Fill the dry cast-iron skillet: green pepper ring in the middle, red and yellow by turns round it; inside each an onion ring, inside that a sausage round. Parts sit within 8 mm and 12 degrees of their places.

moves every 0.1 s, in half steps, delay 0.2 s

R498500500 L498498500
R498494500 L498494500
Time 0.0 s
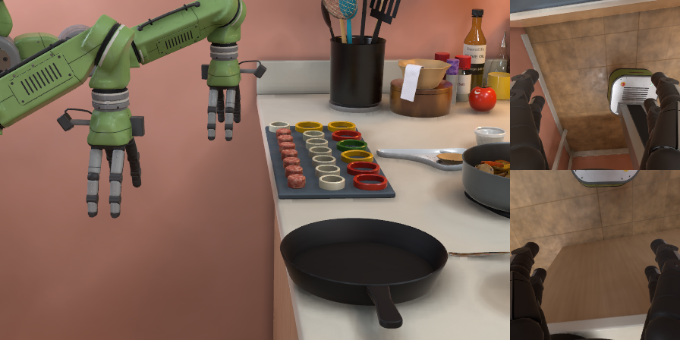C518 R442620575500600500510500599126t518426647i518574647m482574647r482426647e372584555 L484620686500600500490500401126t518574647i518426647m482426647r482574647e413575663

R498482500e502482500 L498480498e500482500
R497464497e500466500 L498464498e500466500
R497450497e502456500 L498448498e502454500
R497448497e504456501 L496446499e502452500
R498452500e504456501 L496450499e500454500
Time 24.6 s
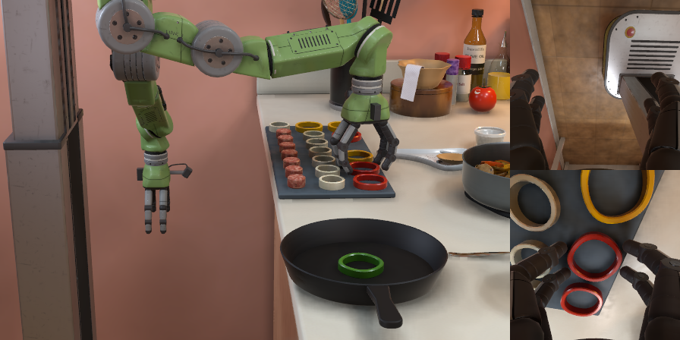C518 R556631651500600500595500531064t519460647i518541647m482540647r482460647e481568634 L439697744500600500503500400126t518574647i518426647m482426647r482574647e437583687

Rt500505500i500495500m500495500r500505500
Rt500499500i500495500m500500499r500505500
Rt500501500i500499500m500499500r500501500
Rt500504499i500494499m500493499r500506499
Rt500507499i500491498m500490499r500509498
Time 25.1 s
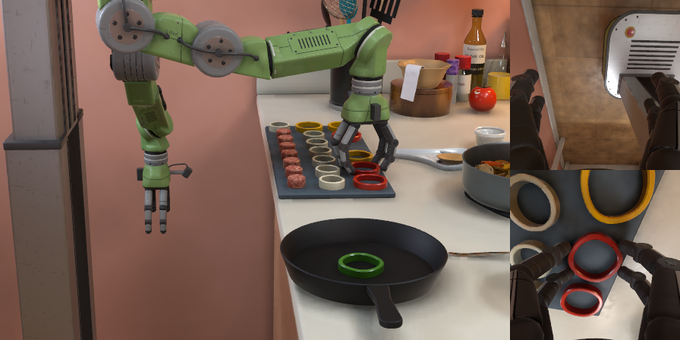C518 R556631651500600500595500531055t519464647i518535647m482537646r482465647e481568634 L439697744500600500503500400126t518574647i518426647m482426647r482574647e437583687

hold
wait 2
R498476500
R497456495
R494442470
R491444439500502500500
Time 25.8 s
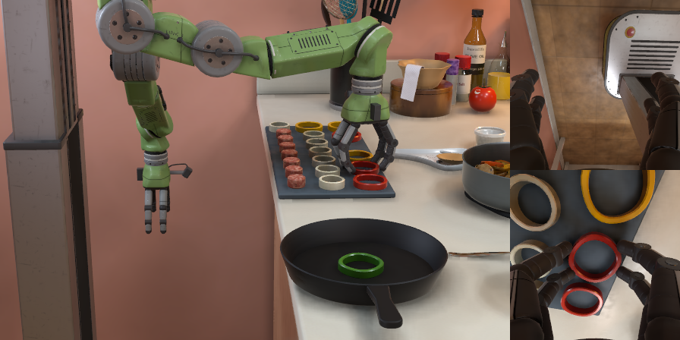C518 R556630651500600500595500531051t519466646i518533646m482534646r482466646e481568634 L439697744500600500503500400126t518574647i518426647m482426647r482574647e437583687

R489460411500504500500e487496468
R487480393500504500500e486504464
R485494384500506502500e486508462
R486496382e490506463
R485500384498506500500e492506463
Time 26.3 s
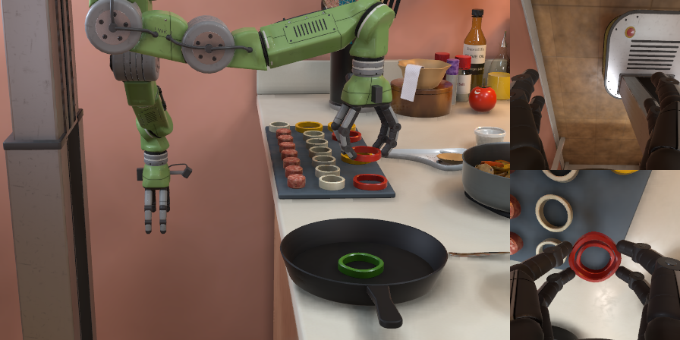C518 R554619634501600500596499529050t519467646i518533646m482534646r482466646e478566627 L439697744500600500503500400126t518574647i518426647m482426647r482574647e437583687

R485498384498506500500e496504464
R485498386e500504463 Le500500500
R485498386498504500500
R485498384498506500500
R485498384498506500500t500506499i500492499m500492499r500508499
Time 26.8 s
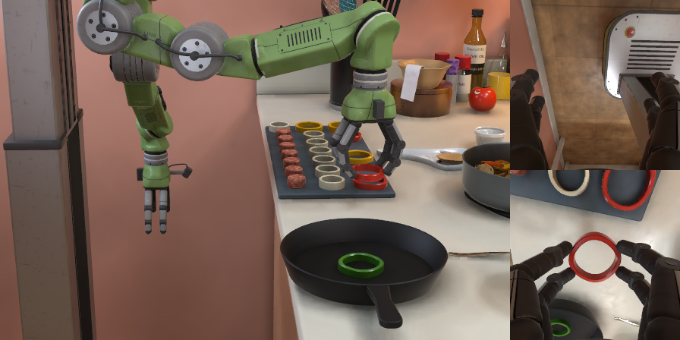C518 R551618604500600501597500525050t519467646i518533646m482534646r482466646e476567618 L439697744500600500503500400126t518574647i518426647m482426647r482574647e437583687

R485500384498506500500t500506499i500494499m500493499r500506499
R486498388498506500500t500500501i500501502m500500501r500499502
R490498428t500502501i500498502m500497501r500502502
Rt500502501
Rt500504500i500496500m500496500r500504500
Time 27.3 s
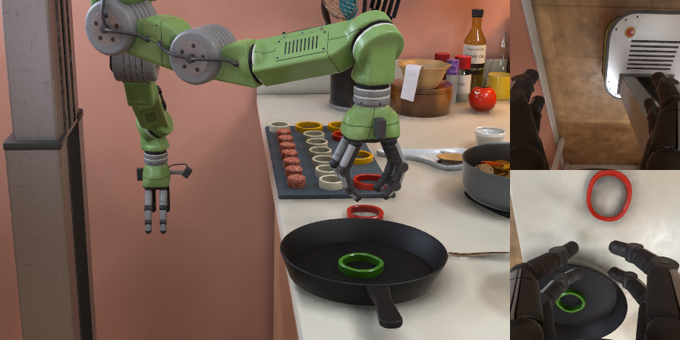C518 R548619574500600501598500520034t519474645i518524645m482524645r482475645e479566606 L439697744500600500503500400126t518574647i518426647m482426647r482574647e437583687

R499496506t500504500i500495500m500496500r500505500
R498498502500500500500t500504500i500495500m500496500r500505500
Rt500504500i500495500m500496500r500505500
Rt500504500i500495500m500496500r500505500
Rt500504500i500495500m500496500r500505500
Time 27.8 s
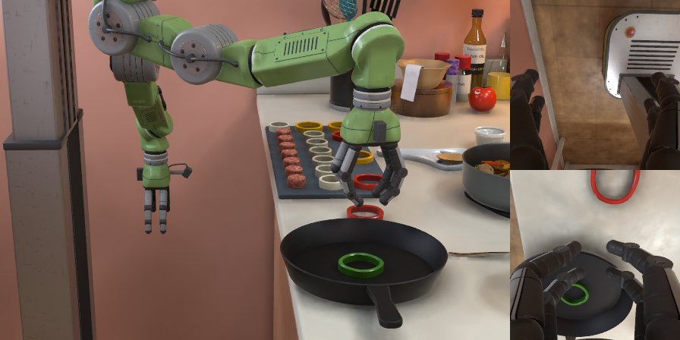C518 R547618570500600500598500520027t519478646i518521647m482521646r482479647e479566605 L439697744500600500503500400126t518574647i518426647m482426647r482574647e437583687

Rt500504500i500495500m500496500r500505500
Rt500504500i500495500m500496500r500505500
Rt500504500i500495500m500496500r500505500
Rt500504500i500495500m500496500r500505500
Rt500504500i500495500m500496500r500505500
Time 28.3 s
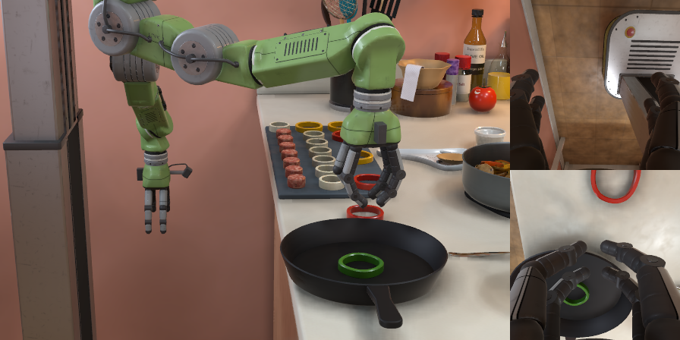C518 R547619570500600501598500520013t519484646i518514647m482515646r482486647e479566605 L439697744500600500503500400126t518574647i518426647m482426647r482574647e437583687

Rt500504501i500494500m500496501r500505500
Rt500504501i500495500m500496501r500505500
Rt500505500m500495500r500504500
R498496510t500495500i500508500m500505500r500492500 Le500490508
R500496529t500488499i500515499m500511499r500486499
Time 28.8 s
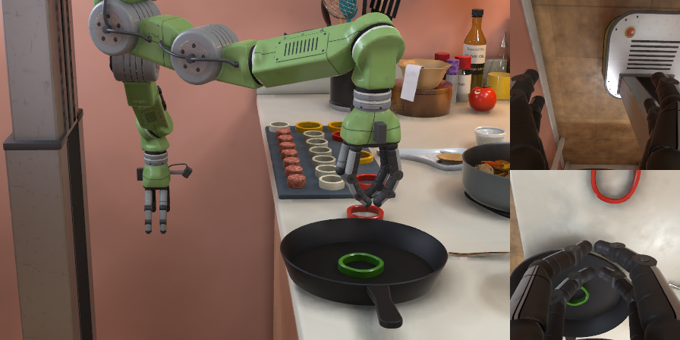C518 R547619570500600500598500520000t519490647i518506647m482510647r482493647e479566605 L439697744500600500503500400126t518574647i518426647m482426647r482574647e437583687

R503496550t500483500i500519500m500517500r500481500
R504500573500502500500t500482500i500520500m500519500r500480500
R505500585500504500500t500482500i500520500m500520500r500480500
R504506589500506500500t500484500i500517500m500517500r500483500
R505514577500506500500
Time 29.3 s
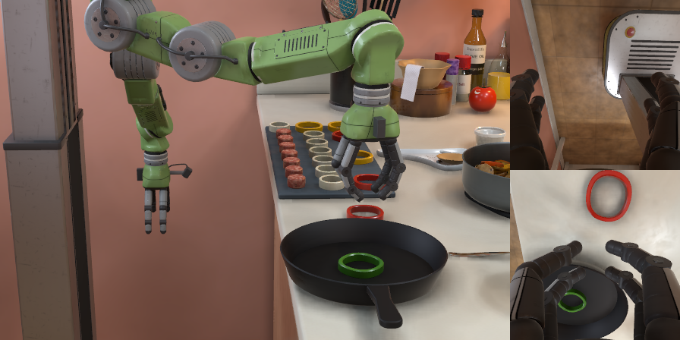C518 R548618579500600500598500519032t519475647i518523647m482523647r482477647e477565609 L439697744500600500503500400126t518574647i518426647m482426647r482574647e437582688

R505522552500506500500
R500526529
R498518510
R500508502
R498502500
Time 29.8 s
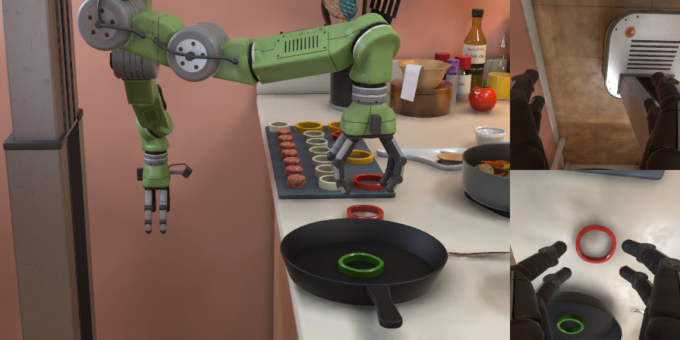C518 R549623595500600500599500514064t519459647i518540647m482540647r482460647e475567615 L439697744500600500503500400126t518574647i518426647m482426647r482574647e437582688

R498502502
R498500502
hold
hold
hold
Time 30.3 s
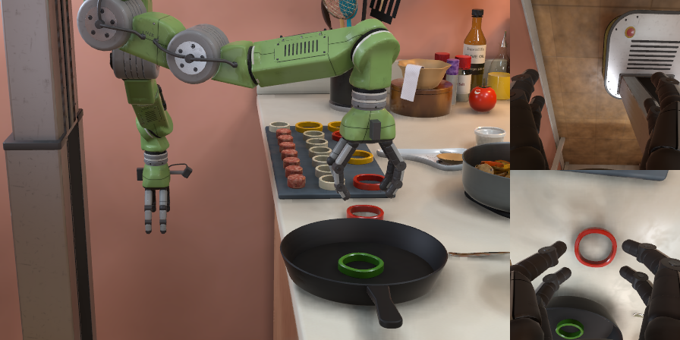C518 R550624595500600500599500514064t519459647i518540647m482540647r482460647e475568615 L439697744500600500503500400126t518574647i518426647m482426647r482574647e437582688

R498514500
R500528498
R498536498
R498532500
R498524500
R500516502
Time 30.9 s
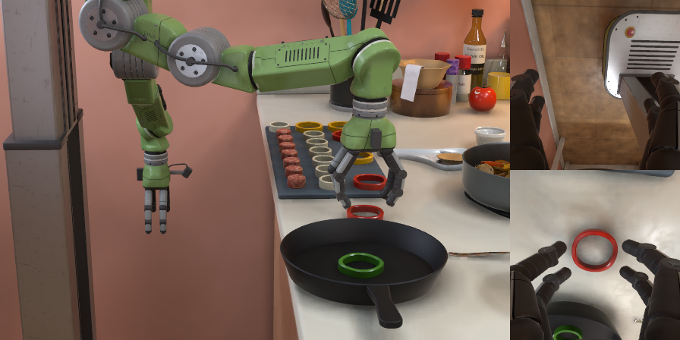C518 R550629595500600500599500515064t519459647i518540647m482540647r482460647e476569615 L439697744500600500503500400126t518574647i518426647m482426647r482574647e437582688

R498510502
R498504502
hold
hold
Rt500503500i500497500m500497500r500503500
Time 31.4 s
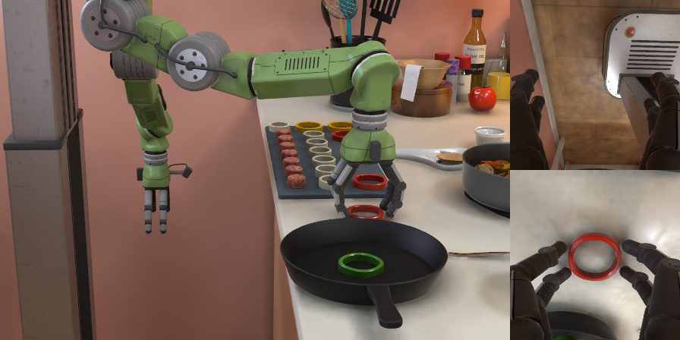C518 R550634595500600500599500514064t519459647i518540647m482540647r482460647e475571615 L439697744500600500503500400126t518574647i518426647m482426647r482574647e437582688

Rt500505500i500495500m500495500r500505500
hold
Rt500505500i500495500m500495500r500505500
Rt500505500i500495500m500499500r500501500
Rt500501500i500495500
Rt500503499i500495499m500494499r500505499
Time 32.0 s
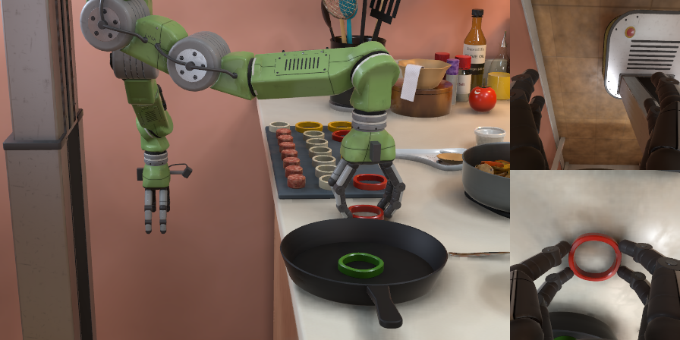C518 R550634595500600500599500514055t519464647i518535647m482536647r482464647e475571615 L439697744500600500503500400126t518574647i518426647m482426647r482574647e437582688

Rt500506498i500491498m500489498r500510498
Rm500490498
Rt500506499
Rm500492499
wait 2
R498480502
R498458498
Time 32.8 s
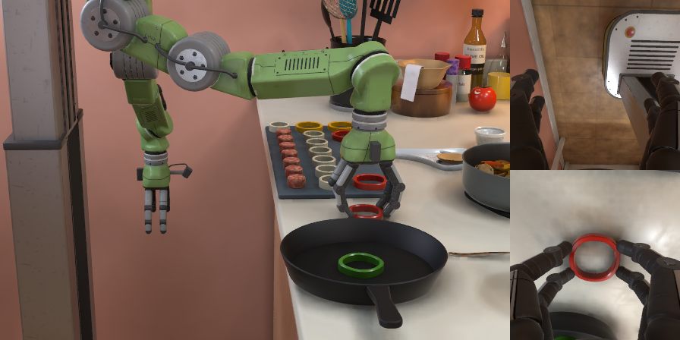C518 R550634595500600500599500514050t519466646i518533646m482534646r482466646e475571615 L439697744500600500503500400126t518574647i518426647m482426647r482574647e437582688

R497436485
R493428468
R490442436500502500500
R488466407
R486486390e518496455 Le500498500
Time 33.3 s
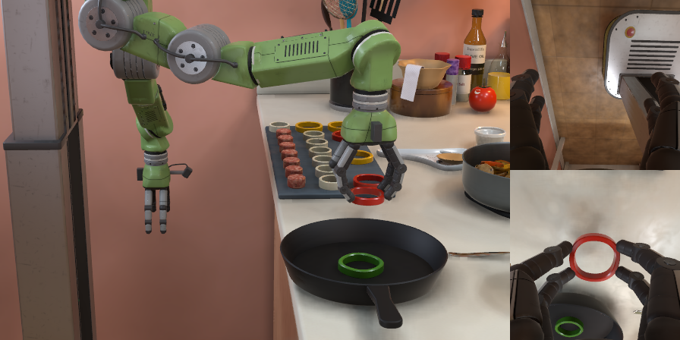C518 R550623592500600500599500514050t519467646i518532646m482534646r482466646e476567614 L439697744500600500503500400126t518574647i518426647m482426647r482574647e437582688

R486496388
R486500390
R486498390498502500500
R486496392
R486496392498502500500
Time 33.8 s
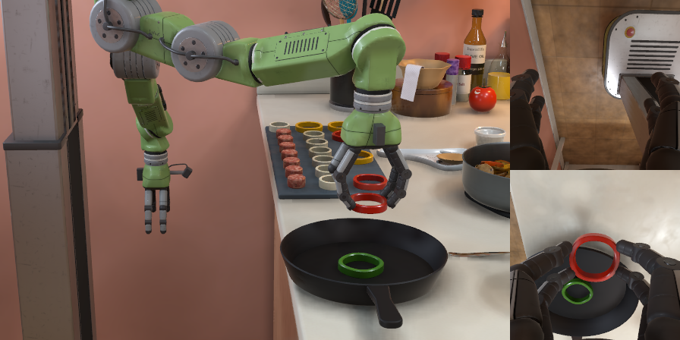C518 R547619565500600501599500514049t519467646i518532646m482534646r482466646e480564602 L439697744500600500503500400126t518574647i518426647m482426647r482574647e437582688

R486498390
R486498390
R487500396
R488502407498502500500
R490508428
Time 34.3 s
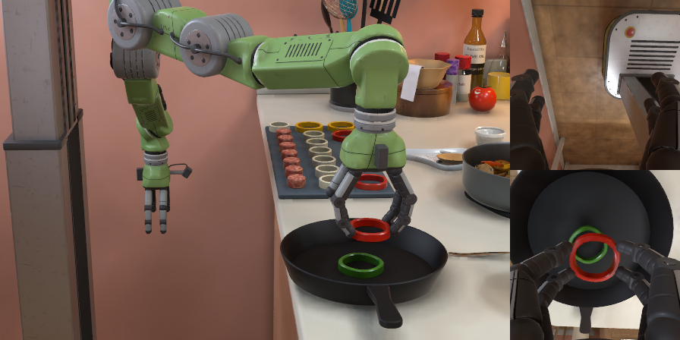C518 R543619536500600501599500512049t519467646i518532646m482534646r482466646e485558586 L439697744500600500503500400126t518574647i518426647m482426647r482574647e437582688

R494512454
R496514481
R499508496
R499504504
R499500504
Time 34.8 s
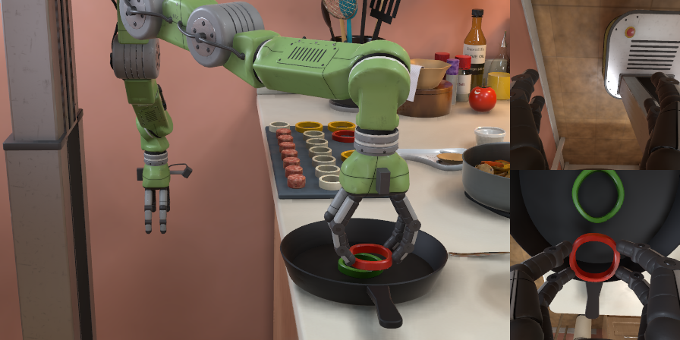C518 R541621519500600501599500512049t519467646i518532646m482534646r482466646e488552575 L439697744500600500503500400126t518574647i518426647m482426647r482574647e437582688

R498500502498500500500
hold
hold
hold
hold
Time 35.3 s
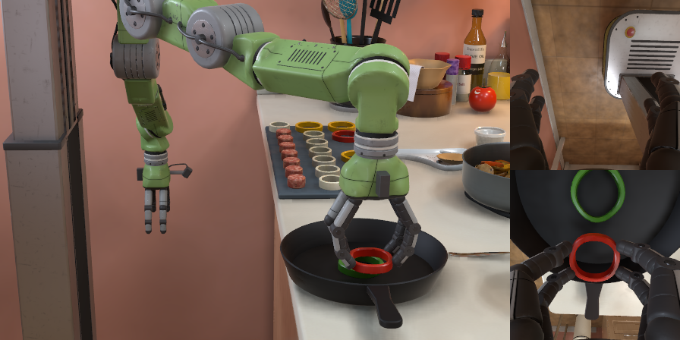C518 R541623519500600500599500512049t519467646i518532646m482534646r482466646e488553575 L439697744500600500503500400126t518574647i518426647m482426647r482574647e437582688

hold
R497496505
hold
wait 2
R499514504
R499530504
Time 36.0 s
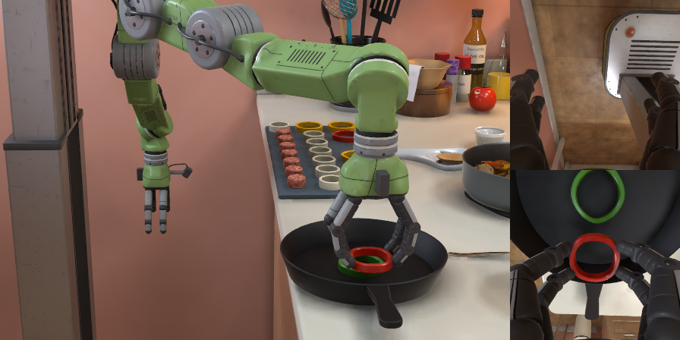C518 R541622520500600500599500511049t519467646i518532646m482534646r482466646e488554576 L439697744500600500503500400126t518574647i518426647m482426647r482574647e437582688

R500538502
R500534502
R498526502
R498518502
R498510502
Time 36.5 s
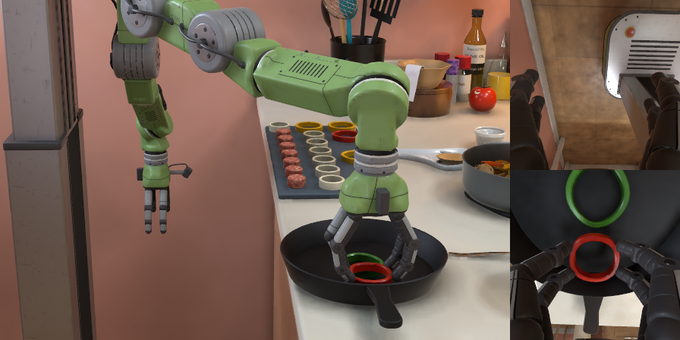C518 R542630520500600500599500512049t519467646i518532646m482534646r482466646e489555575 L439697744500600500503500400126t518574647i518426647m482426647r482574647e437582688

R497504503t500503499i500495499m500495499r500506499
Rt500501500i500498500m500498500r500502500
Rt500499500i500501500m500501500r500499500
Rt500499500m500501500r500499500
Rt500498500i500502500m500502500r500498500
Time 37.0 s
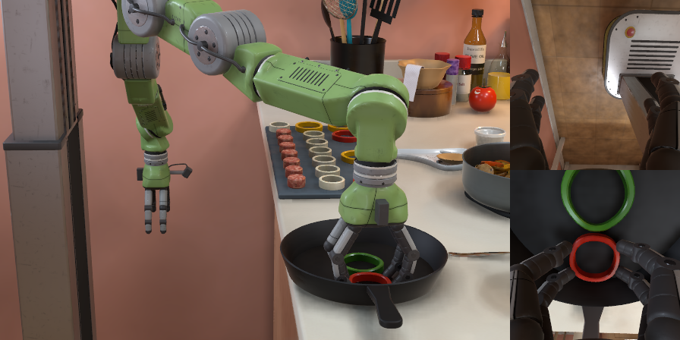C518 R542633520500600500599500512050t519467646i518532646m482534646r482466646e489556575 L439697744500600500503500400126t518574647i518426647m482426647r482574647e437582688

R498498502t500497500i500503500m500502500r500498500
Rt500494500i500507500m500506500r500494500
Ri500506500m500505500r500495500
Rt500497500i500504500r500497500
Rm500501500
hold
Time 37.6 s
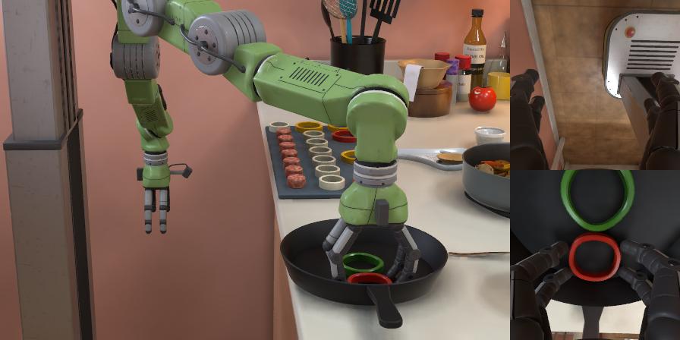C518 R542633520500600500599500512062t519460646i518539647m482539647r482460646e489556575 L439697744500600500503500400126t518574647i518426647m482426647r482574647e437582688

hold
R498478502
R499456506
R501436523500494500500
R504432546502488500500e491506531
R507448577502482500500
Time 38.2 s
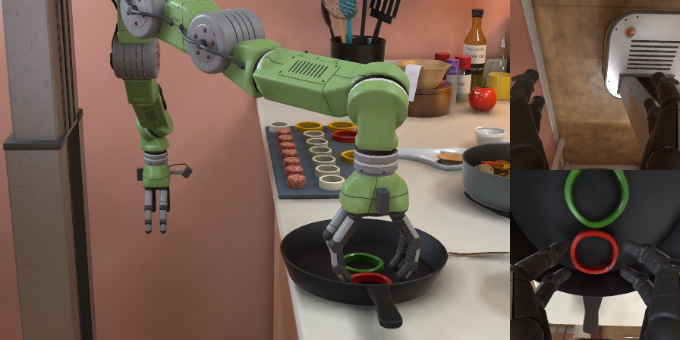C518 R542627520500600500599500512064t519460646i518540646m482540646r482460646e488555575 L439697744500600500503500400126t518574647i518426647m482426647r482574647e437582688

R510472601500476500500
R511490613500472500500
R513496616502472500500
R515500616502472500500
R515500616502472502500
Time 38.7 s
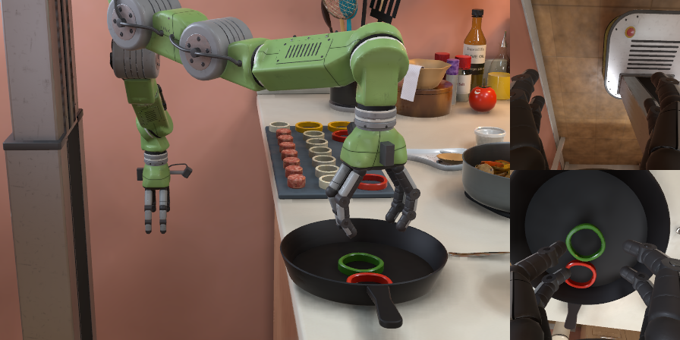C518 R544618539501600499596500528064t519460646i518540646m482540646r482460646e484561589 L439697744500600500503500400126t518574647i518426647m482426647r482574647e437582689

R513500616502472502500
R513498616502472500500
R514500618502472500500
R513498616502472500500
R513500616502472500500e492512543
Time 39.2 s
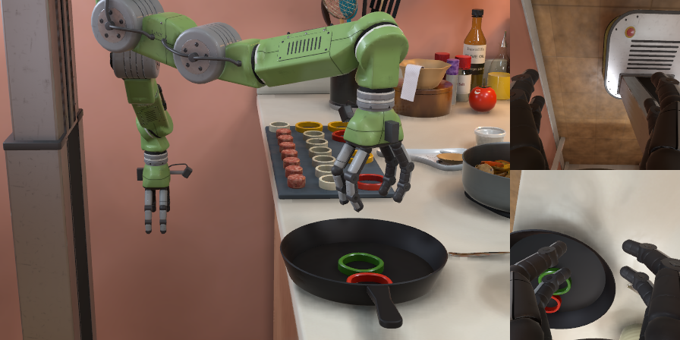C518 R549618571500600499585500553064t519460646i518540646m482540646r482460646e480565604 L439697744500600500503500400126t518574647i518426647m482426647r482574647e437582688

R513498616502474500500e495510542
R513500614502474500500e497506538
R513498614502472500500e500500537
R513500614502472500500e502500537
R514498612500474500500e506500536
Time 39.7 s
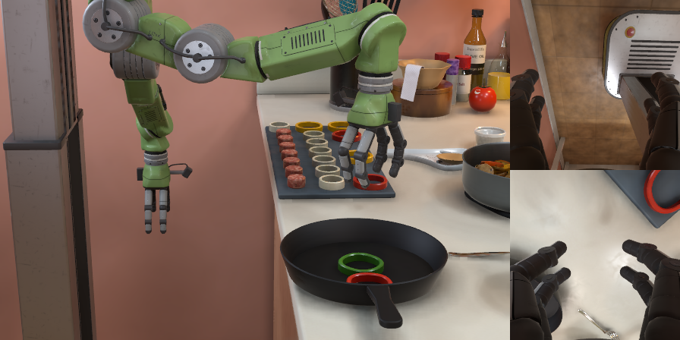C518 R553618601500600500570500572064t519460646i518540646m482540646r482460646e478567616 L439697744500600500503500400126t518574647i518426647m482426647r482574647e437582688

R513504607500474500500
R511510597502474498500
R507518569502478498500
R503526542502484500500
R500522518
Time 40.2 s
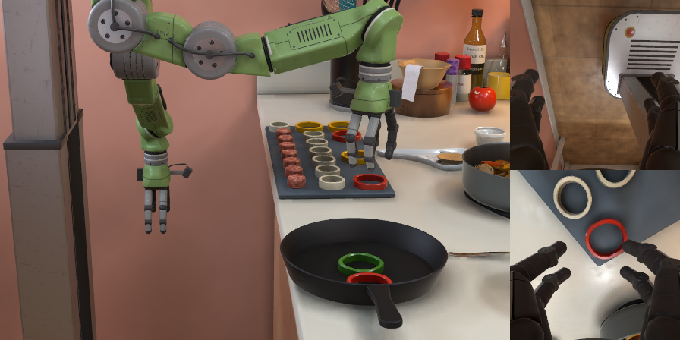C518 R556619625500600499553500585064t519460646i518540646m482540646r482460646e480568625 L439697744500600500503500400126t518574647i518426647m482426647r482574647e437582688

R499514506
hold
R498502500
hold
hold
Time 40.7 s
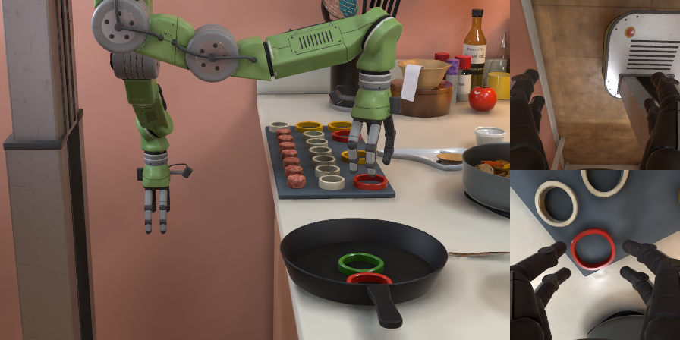C518 R557624631500600500547500588064t519460646i518540646m482540646r482460646e480569627 L439697744500600500503500400126t518574647i518426647m482426647r482574647e437582688

hold
hold
hold
R497500497
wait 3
R498510500
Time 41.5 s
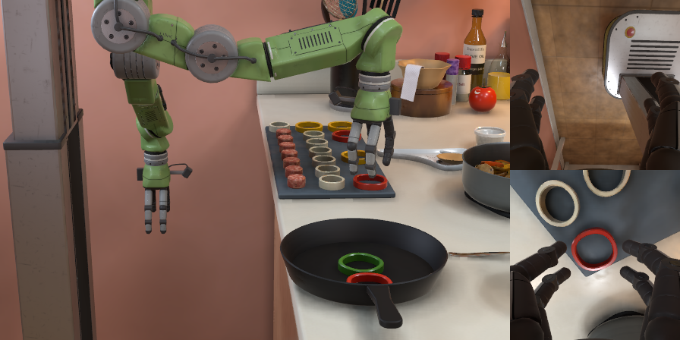C518 R557624631500600500547500588064t519460646i518540646m482540646r482460646e480569626 L439697744500600500503500400126t518574647i518426647m482426647r482574647e437582688

R500520500
R500524500
R498522500498498498500
R498518502
R498512502
